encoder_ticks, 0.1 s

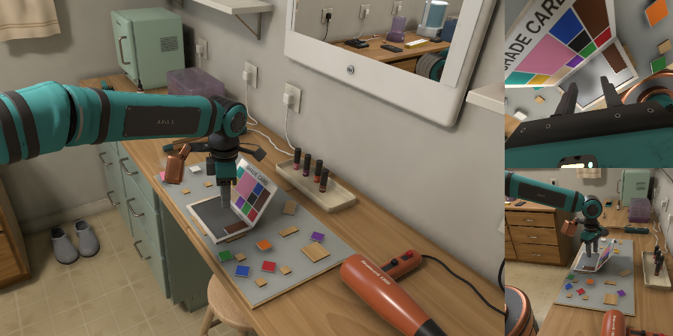R joints -28 7 101 -1 72 -138, 639 304 69, 0 -1 -100, -24 -97 1, 43. Base. Camera 393 -461 663, 32 78 -53, 93 -37 3
1730,2127,3201,2041,2863,480,43,0,0,2048

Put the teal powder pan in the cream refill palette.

1679,2153,3166,2046,2871,835,43,0,0,2048
